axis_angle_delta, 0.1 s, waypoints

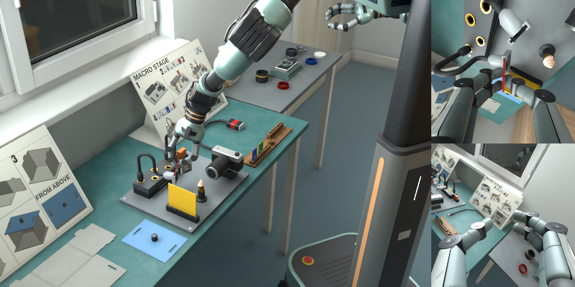R 432 -49 1129, 40 88 -24, 87 -29 41, 30, tips 0 -24 146, 12 23 146, -12 23 147. L 162 635 865, -2 38 -92, -59 -75 -30, 0, tips 0 8 145, 12 -6 146, -12 -5 146. Base. Camera -1023 1004 1744, 77 -32 -55, -38 -92 0

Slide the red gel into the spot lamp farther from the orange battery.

right rotation: 0.26 -0.90 -0.36 0.1; gripper: 3.0; thumb: 0.0 0.0 0.0; index: 0.0 0.0 0.0; middle: 0.0 0.0 0.0
left position: 0.8 1.0 -0.2; rotation: -0.83 0.56 0.00 12.6; thumb: 0.0 -2.2 -1.2; index: 0.0 1.8 -0.9; middle: 0.0 2.0 -1.1
base: 0.0 0.0 0.0
